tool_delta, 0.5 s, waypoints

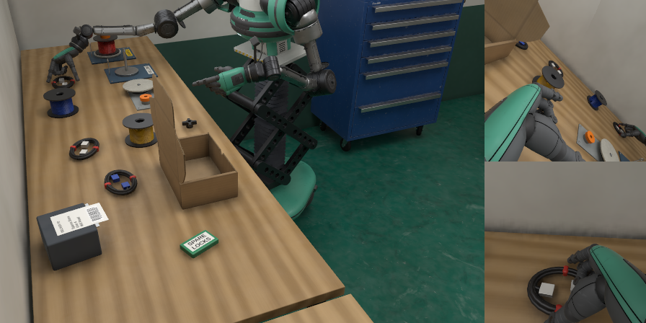R -730 744 1864, 8 83 -56, -99 0 -14, 69, tips 15 -11 124, 15 104 124, 6 44 74, -10 41 66, -21 39 60. L -120 606 1538, -78 21 59, 57 -14 81, 72, tips 15 12 123, 15 -106 124, 6 -44 75, -10 -40 66, -21 -39 60. Base. Camera 768, 0 52 85, 100 0 0

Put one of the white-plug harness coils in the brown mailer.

R495501513500500500474t500520503i500483504m501500498r500500497l500500497 L500500500500500500499t500500500i500500500m500500500r500500500l500500500 B500500500
